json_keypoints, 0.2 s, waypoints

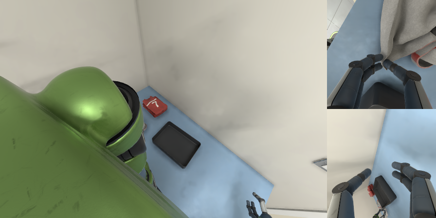R 447 -259 1013, 67 47 -58, -47 -33 -82, 46, tips 0 -32 145, 12 31 147, -12 31 147. L 228 511 864, 0 0 -100, 79 62 0, 0, tips 0 12 144, 12 -5 146, -12 -4 146. Base. Head 48 52. Camera 82 56 1823, 41 46 -79, 74 -67 0
{"right": {"points": [366.8, -315.4, 1081.7, 462.6, -248.2, 1039.4, 431.7, -270.2, 985.6], "thumb": [0.0, -31.9, 145.3], "index": [11.5, 30.9, 146.6], "middle": [-11.5, 31.3, 146.8]}, "left": {"points": [228.0, 510.4, 984.3, 236.1, 516.7, 864.4, 220.4, 504.4, 864.3], "thumb": [0.0, 12.5, 144.1], "index": [11.5, -4.5, 146.3], "middle": [-11.5, -3.7, 146.1]}, "base": [0.0, 0.0, 0.000], "head": [0.837, 0.907]}

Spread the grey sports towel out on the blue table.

{"right": {"points": [366.8, -315.6, 1081.5, 462.5, -248.4, 1039.2, 431.6, -270.2, 985.6], "thumb": [0.0, -32.3, 145.5], "index": [11.5, 30.7, 146.6], "middle": [-11.5, 31.8, 146.7]}, "left": {"points": [226.4, 515.5, 1023.9, 234.4, 521.7, 904.0, 218.6, 509.4, 903.9], "thumb": [0.0, -15.1, 128.1], "index": [11.5, 18.3, 132.7], "middle": [-11.5, 18.2, 133.2]}, "head": [0.835, 0.908]}
